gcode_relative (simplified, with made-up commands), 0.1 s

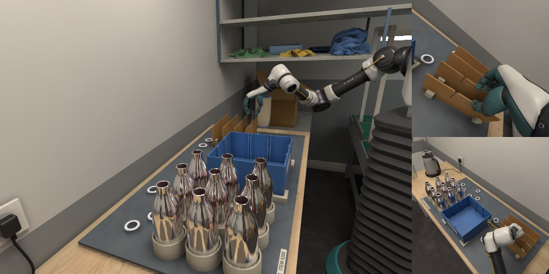R 470 -530 1074, 7 -9 -99, 64 -76 11, 27, tips 15 26 125, 21 66 125, 4 69 126, -12 69 122, -27 69 109. Base. Camera 1222 406 1409, -43 -83 -36, -88 48 -5

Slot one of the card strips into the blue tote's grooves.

G91 G1 X-0.1 Y-0.6 Z-4.1 A0.0 B0.0 C-0.2 S19.7
M100 (thumb) 0.5 5.6 -1.4
M100 (index) 0.0 -3.0 -1.0
